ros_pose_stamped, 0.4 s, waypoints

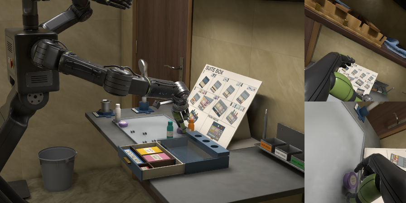R 572 -330 26, 30 -6 -95, 25 97 2, 35, tips 15 12 124, 15 81 125, 6 44 74, -10 40 66, -22 39 60. L 369 -123 549, 29 -87 -39, -95 -31 -2, 96, tips 15 12 123, 21 -106 124, 4 -106 125, -13 -107 122, -28 -104 102. Camera -328 -1829 598, 44 86 -25, 89 -45 2
right_pose: {position: {x: 0.5719, y: -0.3299, z: 0.0260}, orientation: {x: 0.127, y: 0.979, z: -0.009, w: 0.157}}
right_gripper: {position: 0.0349}
right_thumb: {thumb_x: 0.0148, thumb_y: 0.0123, thumb_z: 0.1243}
right_index: {index_x: 0.0150, index_y: 0.0805, index_z: 0.1254}
right_middle: {middle_x: 0.0065, middle_y: 0.0439, middle_z: 0.0737}
right_ring: {ring_x: -0.0099, ring_y: 0.0399, ring_z: 0.0660}
right_little: {little_x: -0.0216, little_y: 0.0388, little_z: 0.0596}
left_pose: {position: {x: 0.3693, y: -0.1228, z: 0.5493}, orientation: {x: 0.671, y: -0.496, z: 0.451, w: 0.316}}
left_gripper: {position: 0.0960}
left_thumb: {thumb_x: 0.0150, thumb_y: 0.0120, thumb_z: 0.1231}
left_index: {index_x: 0.0211, index_y: -0.1056, index_z: 0.1242}
left_middle: {middle_x: 0.0040, middle_y: -0.1062, middle_z: 0.1253}
left_ring: {ring_x: -0.0126, ring_y: -0.1069, ring_z: 0.1215}
left_little: {little_x: -0.0282, little_y: -0.1044, little_z: 0.1022}

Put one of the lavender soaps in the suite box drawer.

right_pose: {position: {x: 0.5719, y: -0.3305, z: 0.0244}, orientation: {x: 0.127, y: 0.979, z: -0.010, w: 0.157}}
right_gripper: {position: 0.0271}
right_thumb: {thumb_x: 0.0148, thumb_y: 0.0176, thumb_z: 0.1243}
right_index: {index_x: 0.0150, index_y: 0.0759, index_z: 0.1253}
right_middle: {middle_x: 0.0065, middle_y: 0.0435, middle_z: 0.0735}
right_ring: {ring_x: -0.0100, ring_y: 0.0401, ring_z: 0.0659}
right_little: {little_x: -0.0213, little_y: 0.0388, little_z: 0.0595}
left_pose: {position: {x: 0.3692, y: -0.1228, z: 0.5494}, orientation: {x: 0.671, y: -0.496, z: 0.452, w: 0.316}}
